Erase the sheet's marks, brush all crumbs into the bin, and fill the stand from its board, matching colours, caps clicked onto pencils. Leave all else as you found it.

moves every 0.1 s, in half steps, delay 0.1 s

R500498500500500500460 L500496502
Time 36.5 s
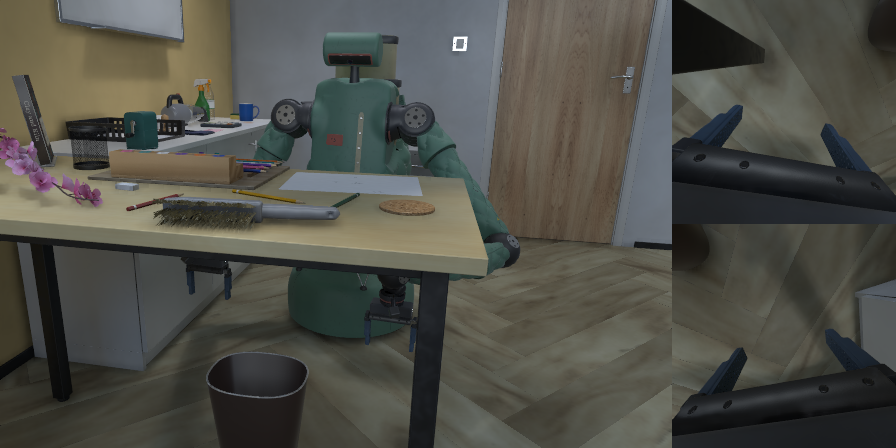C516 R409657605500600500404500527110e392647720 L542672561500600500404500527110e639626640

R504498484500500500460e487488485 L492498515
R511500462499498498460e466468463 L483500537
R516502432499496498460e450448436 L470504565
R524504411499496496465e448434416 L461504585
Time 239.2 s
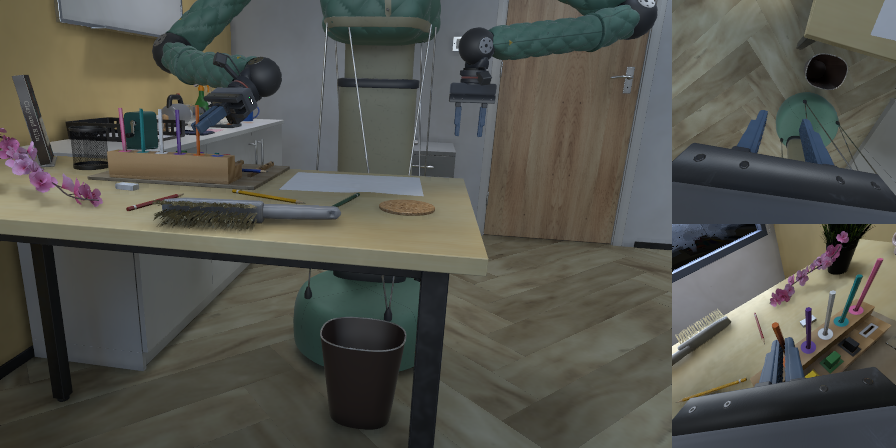C516 R430524515446549431422502563005e379480650 L588530580500600500402500518046e704450623

R500504502498500500500
hold
hold
hold
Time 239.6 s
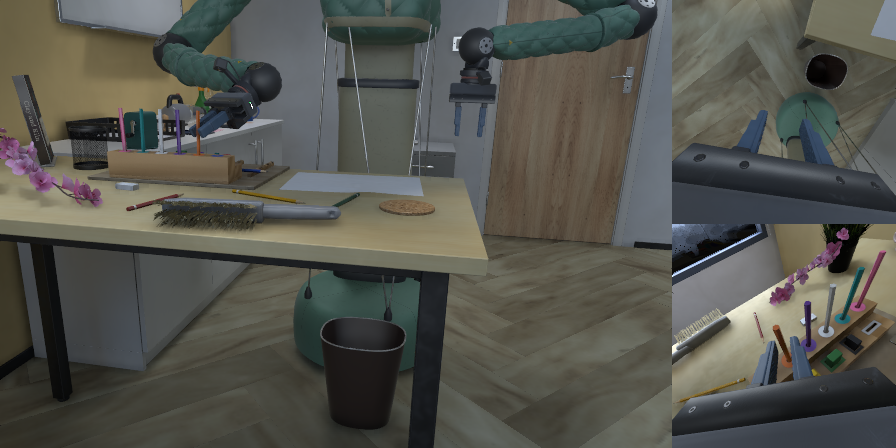C516 R430525515446548431422503563018e380481650 L588530580500600500402500518046e704450623

hold
hold
R497496503
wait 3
R513492522500500498500
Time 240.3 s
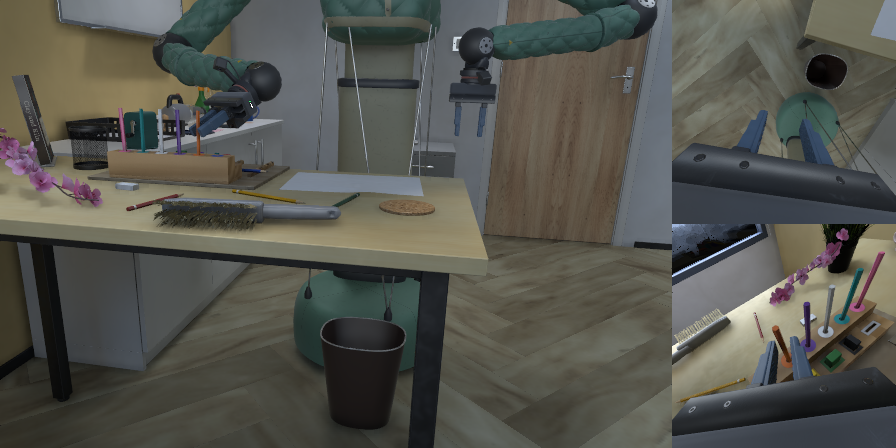C516 R429525516446548431422503563018e380480650 L588530580500600500402500518046e704450623

R527486541500500492497
R532494555501502471500e492504531
R526506554502506451500e486500542
R521516550504508439500e484498548
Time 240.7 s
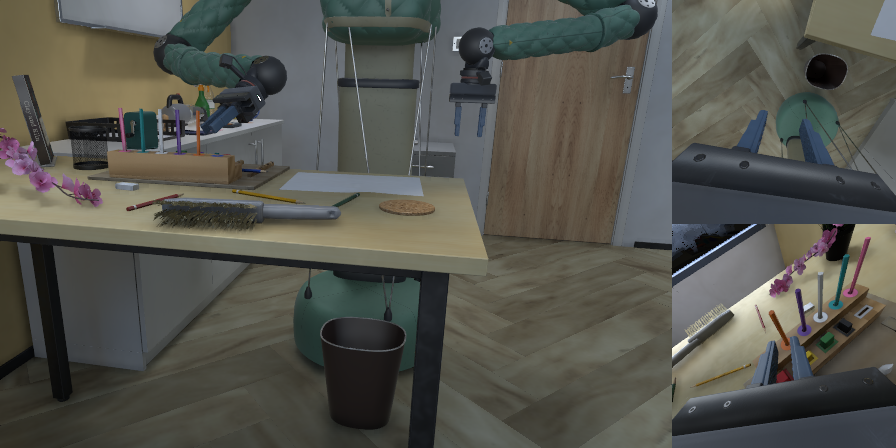C516 R435525525454557432425516564015e378481657 L588530580500600500402500518046e704450623

R517520541507510438500e487496544
R514522536511512439500e489496538
R513522532513514439500e490496533
R513522530515516440500e493498529
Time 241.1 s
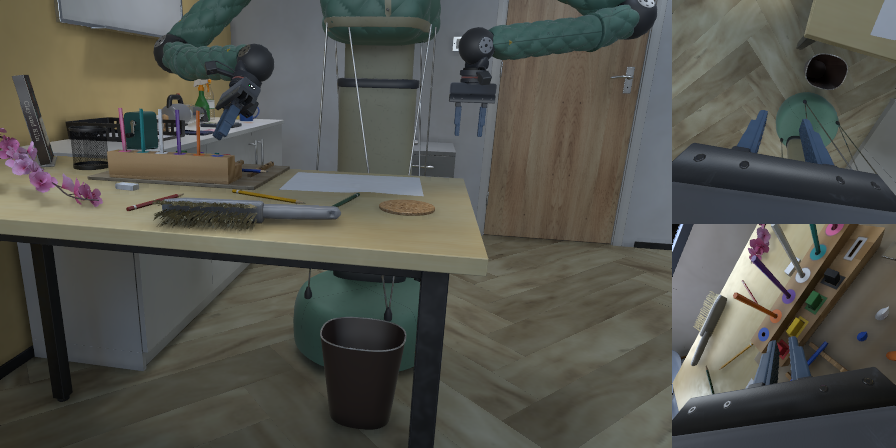C516 R439530532478576439444541572015e375480666 L588530580500600500402500518046e704450623

R510520525518518443500e495496521
R509520523522520444500e497498514
R510518519526522444500e499500506
R509518513527522447500
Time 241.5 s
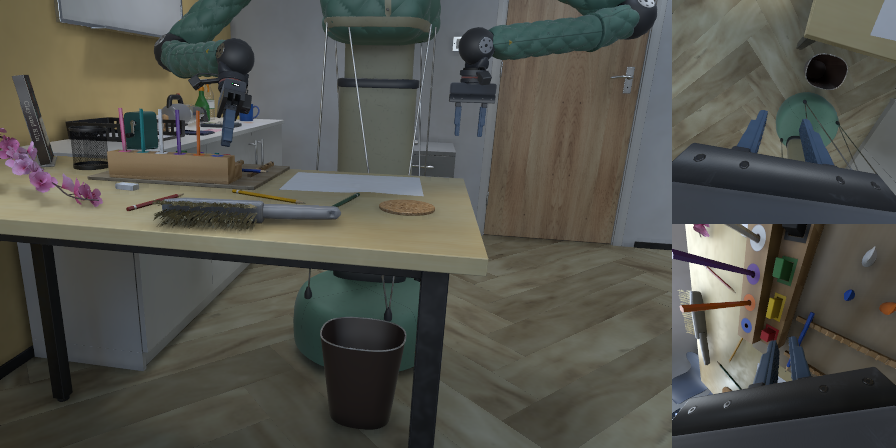C516 R441534537504588452473547584015e374479670 L588530580500600500402500518046e703450623

R509518506531522450500
R507518504533522450500
R508516502536522453500
R506514499540522454500
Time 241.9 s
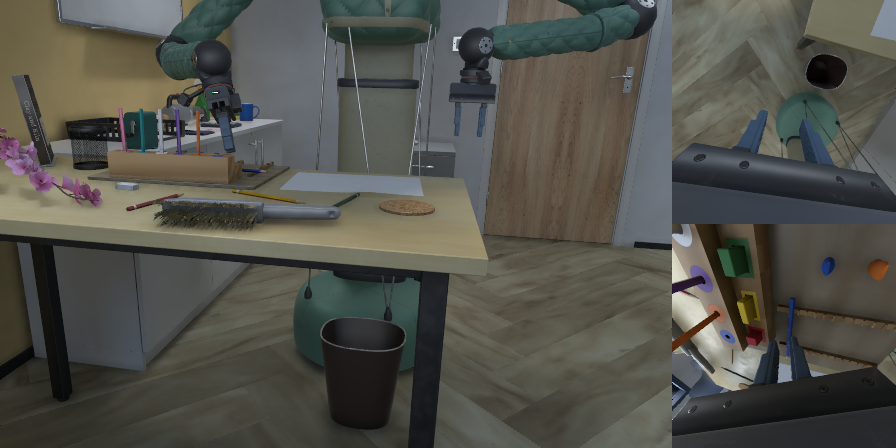C516 R442538537526591468499534594015e375481670 L588530580500600500402500518046e704450623

R509512498539522458500
R506510499535518465500
R504506499529514474500
R502502500518508486500
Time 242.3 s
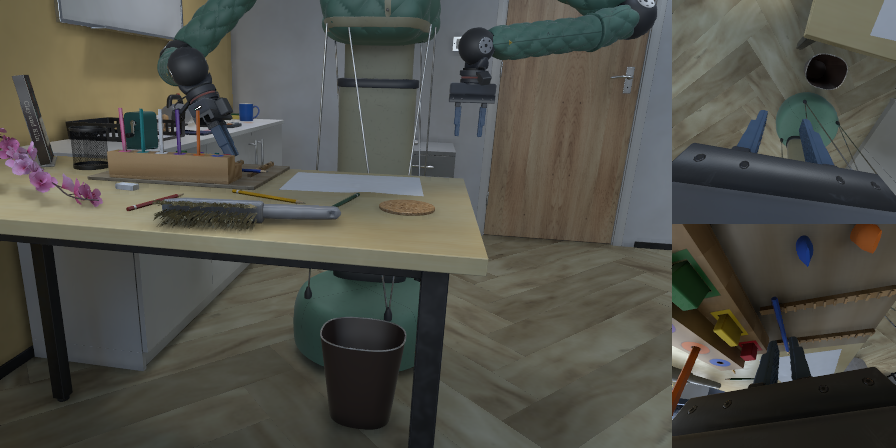C516 R444541536549586487519503598015e380485664 L588530580500600500402500518046e704450623

R501500502507502496500
hold
hold
R502514499500502500500
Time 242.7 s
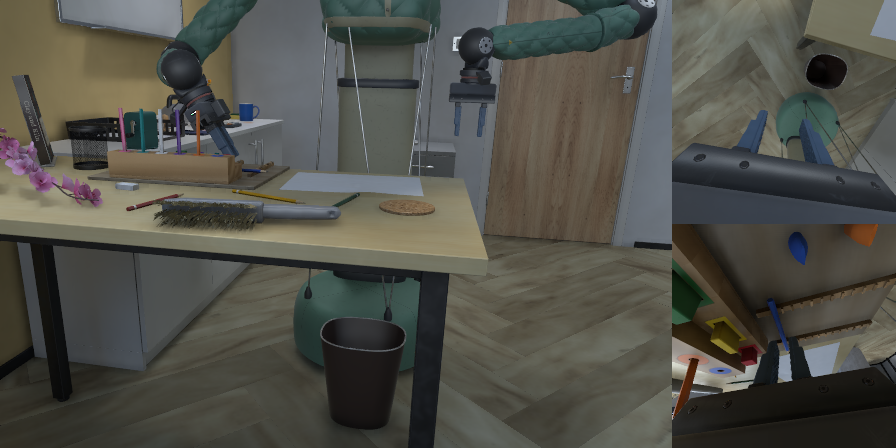C516 R444541537551585490520500598015e381485663 L588530580500600500402500518046e704450623

R503530497
R504538499500502500500
R500528500
R500516502
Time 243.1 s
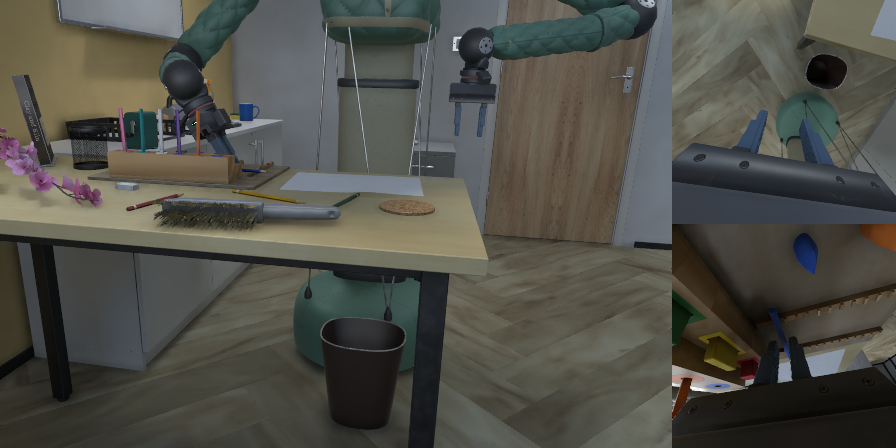C516 R445547536551585489522499598015e383487663 L588530580500600500402500518046e704450623

hold
hold
R500496502498500500485
hold
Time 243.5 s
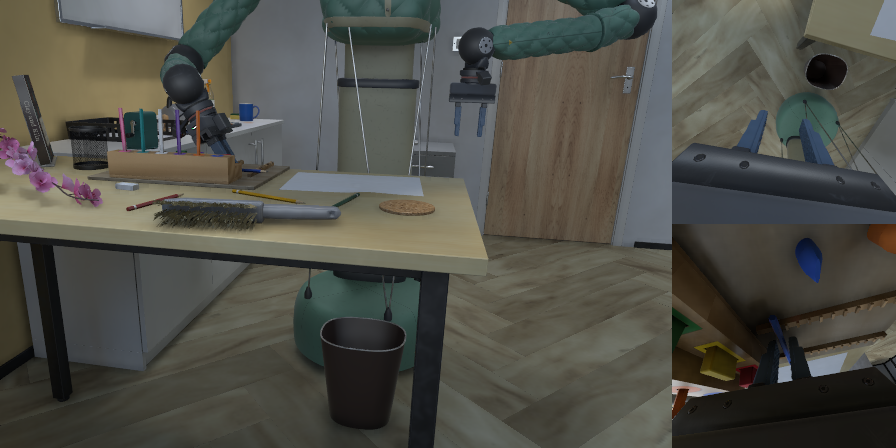C516 R445548536551585489522500598015e384488663 L588530580500600500402500518046e704450623

hold
hold
hold
hold
R500472502500500502500
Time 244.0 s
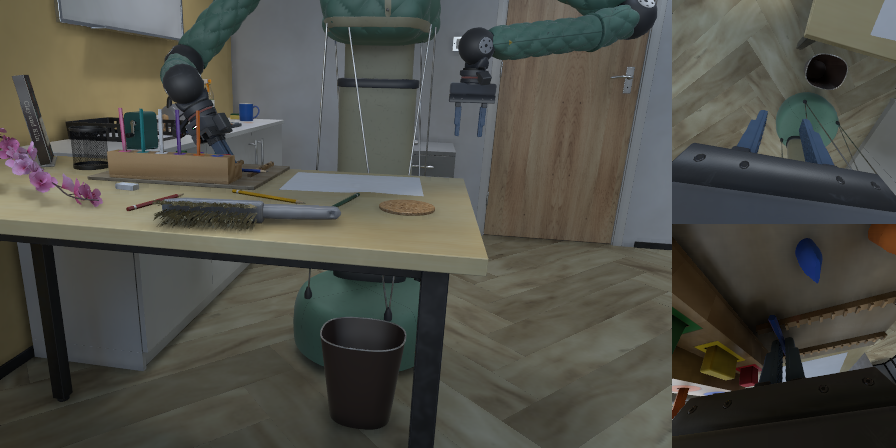C516 R445548536551585489522500598006e383488663 L588530580500600500402500518046e704450623

R499446498495498505500e482482489
R497428489479490518500
R497432485466482531500
R497436479460476540500
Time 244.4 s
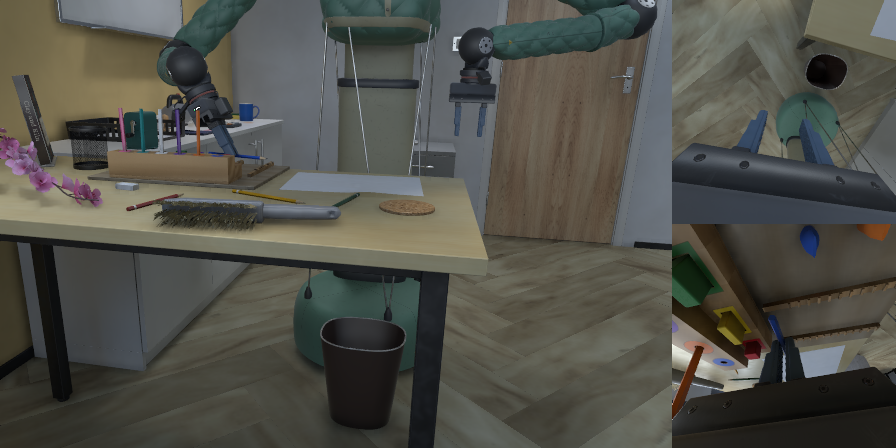C516 R445537534542589481515514598006e378483663 L588530580500600500402500518046e704450623

R495444476461476544500
R495452476464476545500
R495452478465476549500
R495454478467474552500
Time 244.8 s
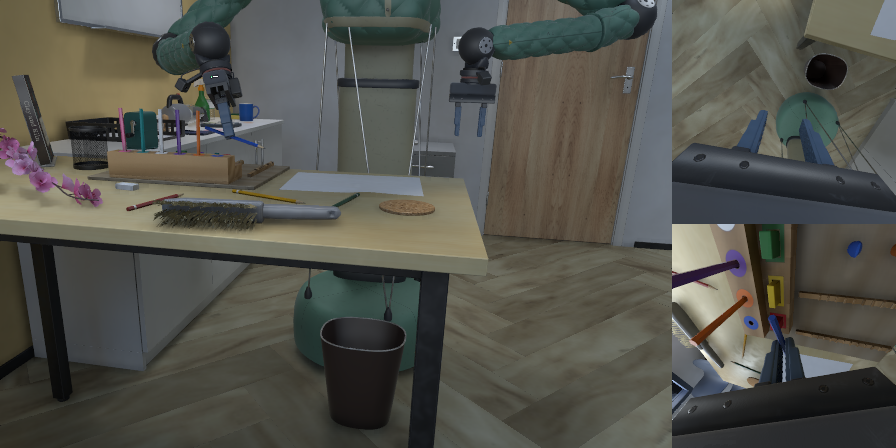C516 R444526529517591462488540591006e374479661 L588530580500600500402500518046e704450623

R497460479471476553500
R495464478475476554500
R495464478478478556500e502490459
R494470480482480557500e504492456
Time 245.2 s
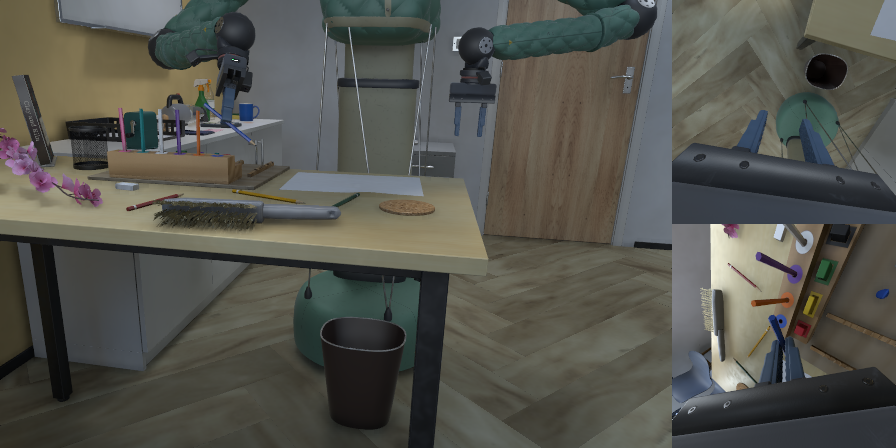C516 R443519524491584447457545578006e374476655 L588530580500600500402500518046e704450623

R496472481486480558500e509496455
R496476481487482561500e513498454
R494476482491484562500
R492480482493486562500
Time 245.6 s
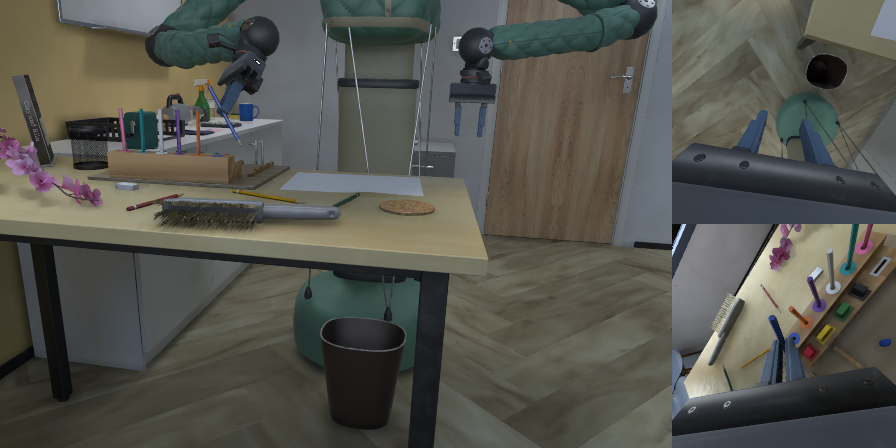C516 R442514520465569437431526567006e375475647 L588530580500600500402500518046e704450623

R491482479496488559500
R488494474497492547500e517498455
R483506475498496533500e513496464
R487508485500498516500
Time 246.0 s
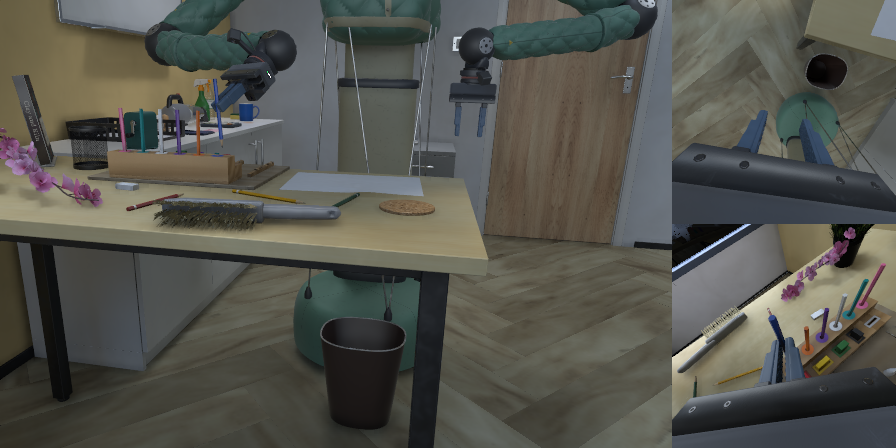C516 R440513515449554433422504563006e378475640 L588530580500600500402500518046e704450623

R495502497
hold
hold
R502504500
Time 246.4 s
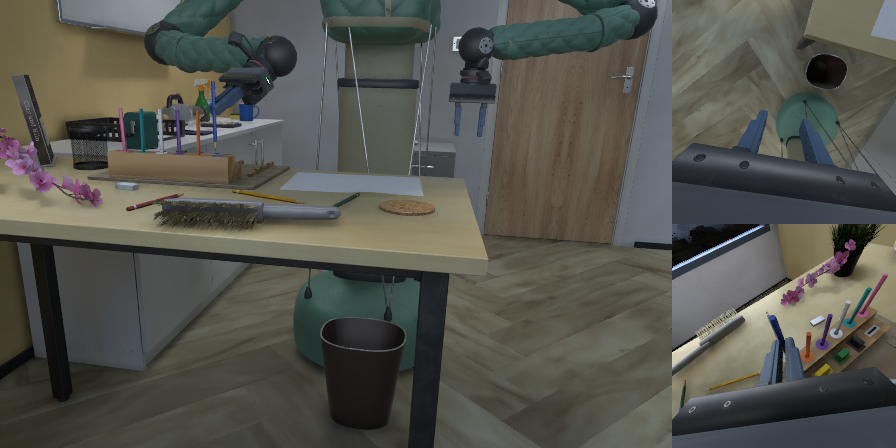C516 R439514514447552433422500562006e378474638 L588530580500600500402500518046e704450623

R504510499
R504516501
R501520502498500500500
R499528504
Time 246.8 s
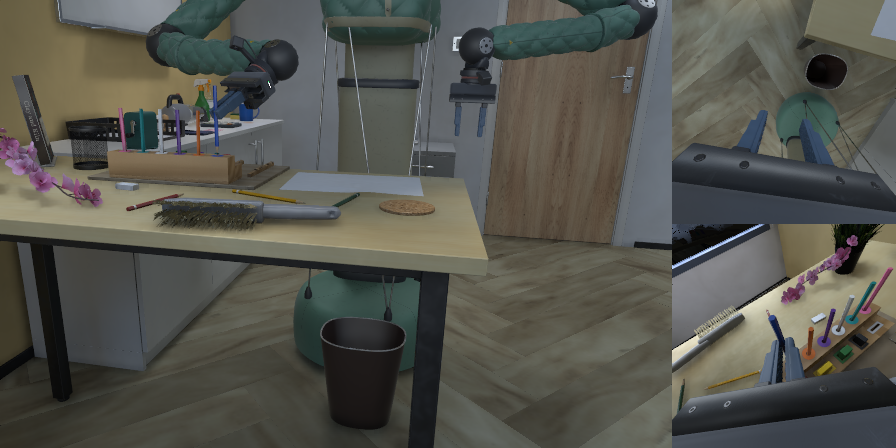C516 R440516513447552433422500562006e379475638 L588530580500600500402500518046e704450623

R497534503496500499500
R497538505496500501500e510510500
R499538504494500501500
R499528504494500501500
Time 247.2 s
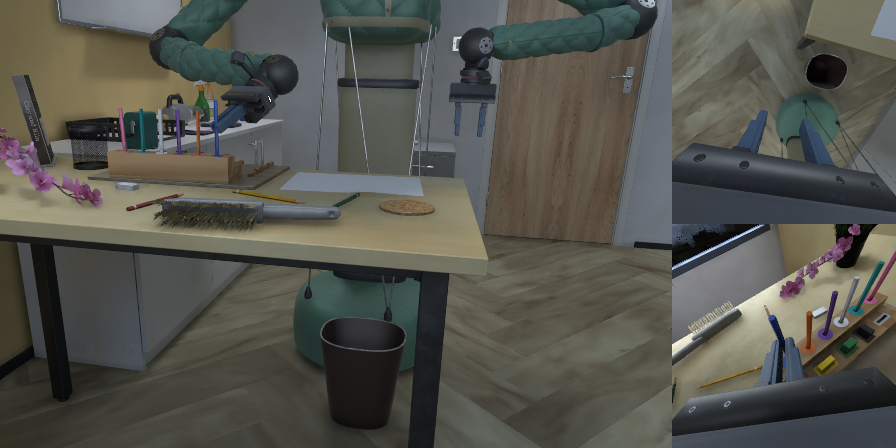C516 R440525513447550432422502562006e381478639 L588530580500600500402500518046e704450623

R499520504496500501512
R500508502
hold
hold
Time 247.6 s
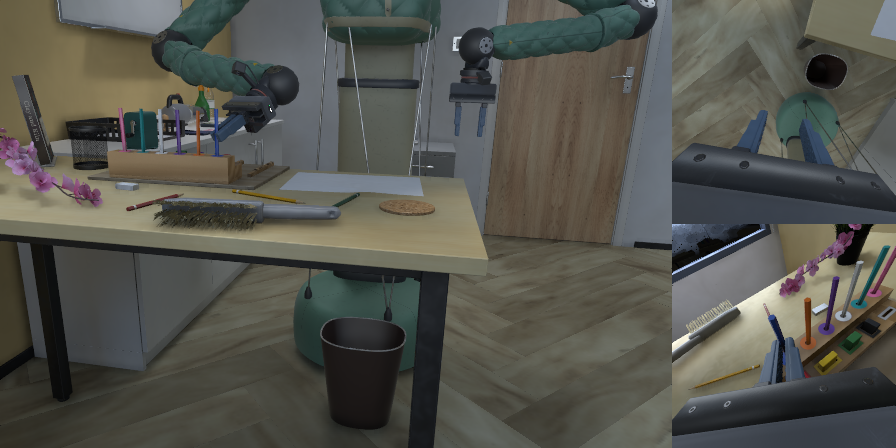C516 R440527514446548431422503562006e382479640 L588530580500600500402500518046e704450623

hold
R500500502
hold
hold
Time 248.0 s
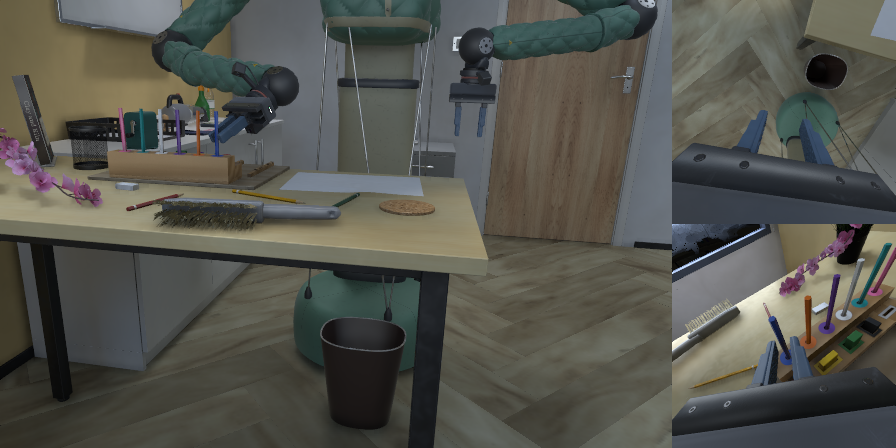C516 R440528514446548431422503562018e382479640 L588530580500600500402500518046e704450623

hold
R513488524
R519480548502500499508
R490480566516496494500e462476528
R446484571531492491500e431444539
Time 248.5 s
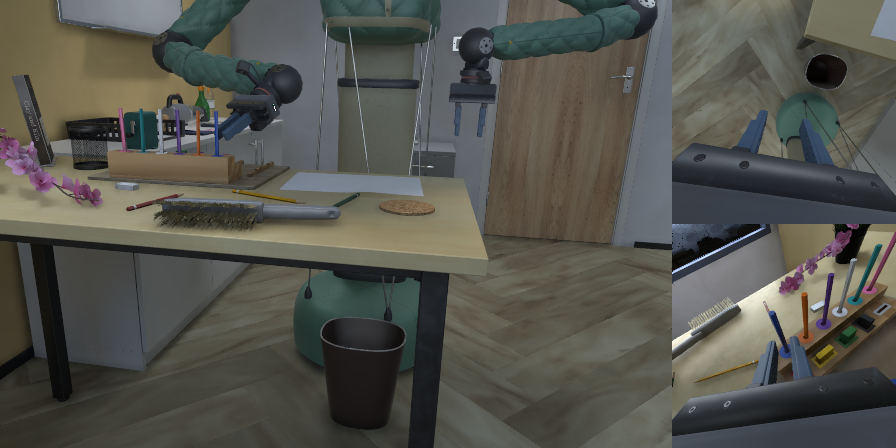C516 R443526520447550431422502562020e379478644 L588530580500600500402500518046e704450623

R413490570540490489500e415424547
R405496568542488488500e416418550
R403498569543486486500e416410552
R408500573545482482500e422404551
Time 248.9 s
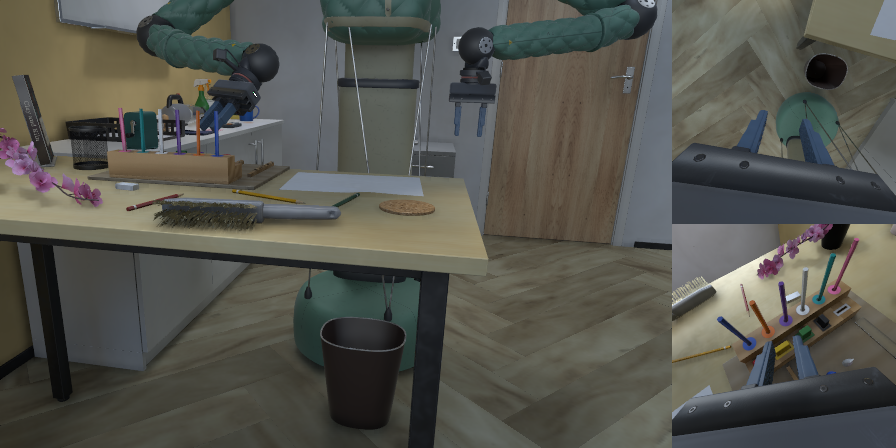C516 R429524532455568442418494556026e366466652 L588530580500600500402500518046e703450623

R425506572548480481500e436412542
R444512571548480479500e451424531
R467522570549478477500
R486528567547476476500
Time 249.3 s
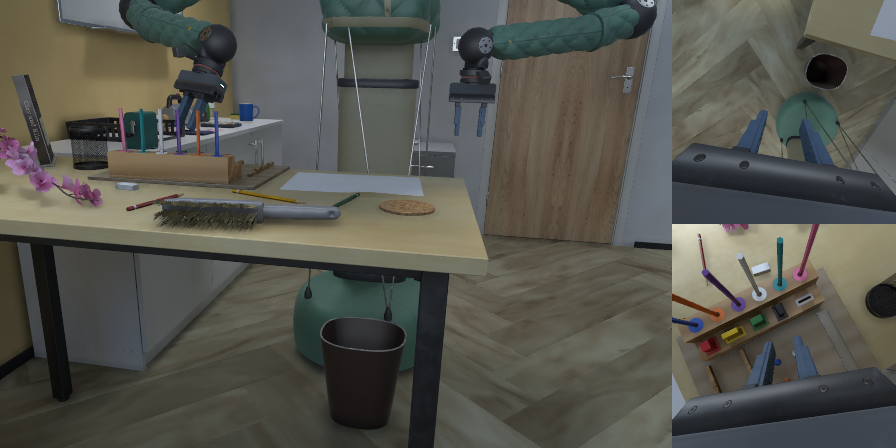C516 R413526547472589463410489541026e352448662 L588530580500600500402500518046e704450623

R501534564545476474500
R508538562543478473500
R509544547534482477500
R507548532522488485500
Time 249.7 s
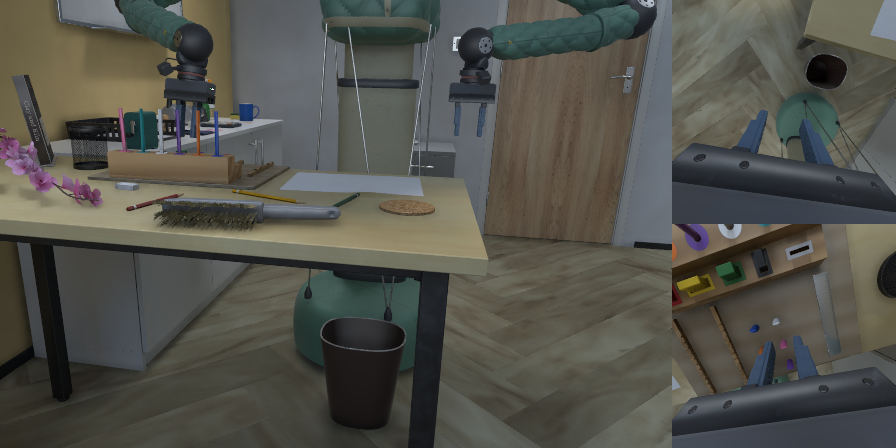C516 R413535561495600493402497521026e349442665 L588530580500600500402500518046e704450623

R504532515
hold
R501498502500500500500
hold
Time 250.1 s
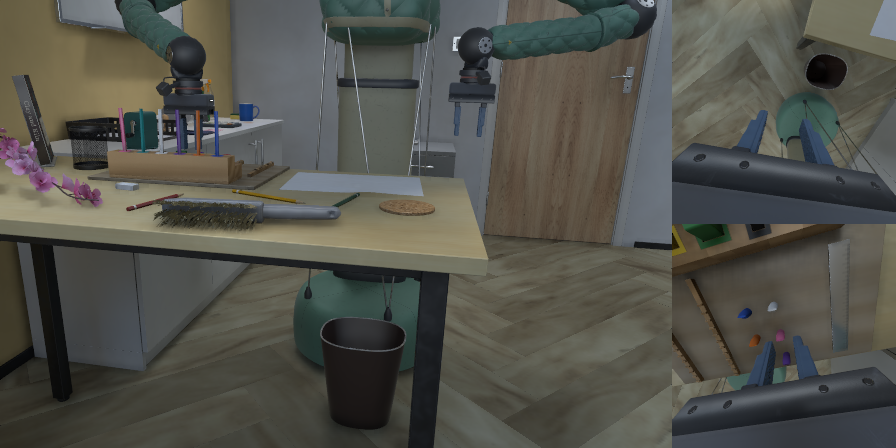C516 R413540563500600500402500518026e349444664 L588530580500600500402500518046e704450623

R501500502
R503516497
R507532496
R507538496
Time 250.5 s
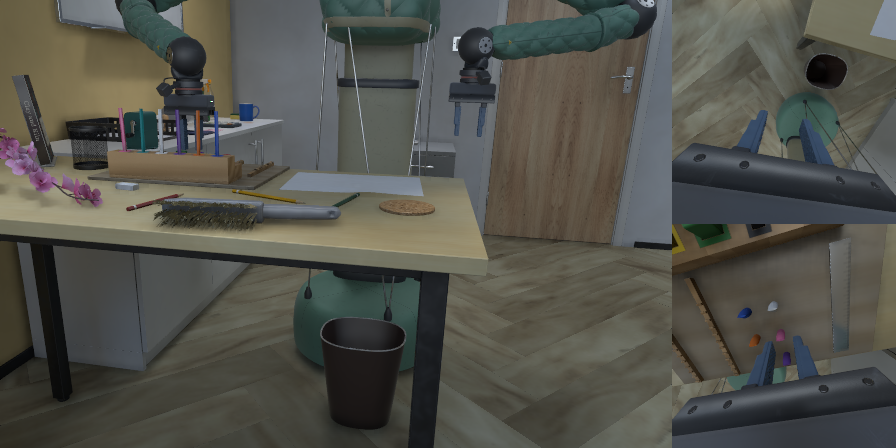C516 R413541563500600500402500518026e350444664 L588530580500600500402500518046e704450623

R502528499
R502514500
R501502502
hold
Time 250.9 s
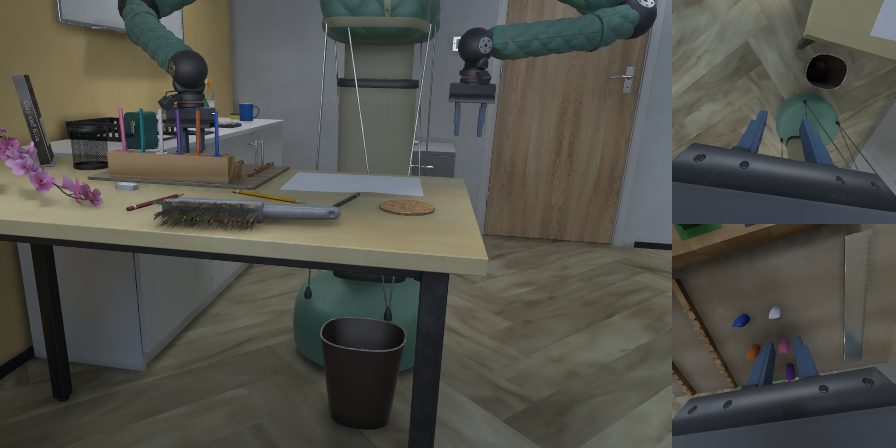C516 R414548563500600500402500518026e352448663 L588530580500600500402500518046e704450623

R500498502500500500474
hold
hold
hold
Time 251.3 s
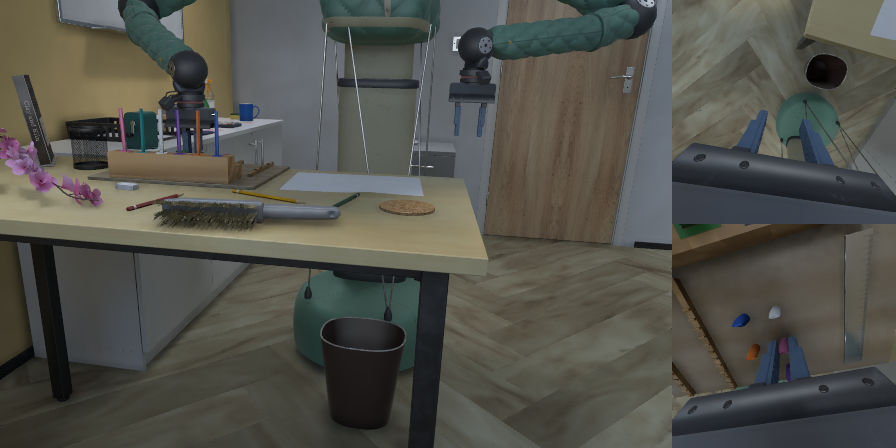C516 R414548563500600500402500518012e352448663 L588530580500600500402500518046e704450623

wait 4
R502496500
hold
hold
hold
R500472502
R497446497496500501500
